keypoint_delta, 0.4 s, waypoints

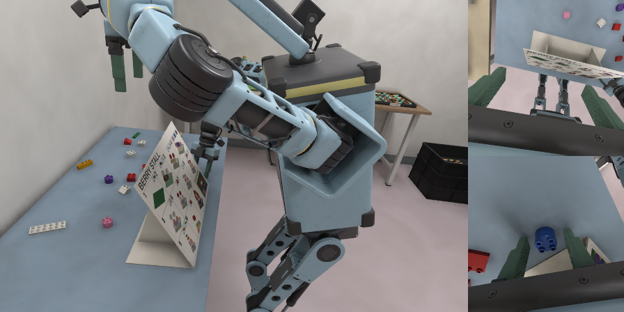R -78 659 1051, -14 96 -25, 86 0 -51, 50. L -213 180 655, 0 100 0, 1 0 100, 110. Base. Camera 681, 5 47 88, 100 -9 0

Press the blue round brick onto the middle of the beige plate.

R500501500534499480465499521 L500500500 B500500500
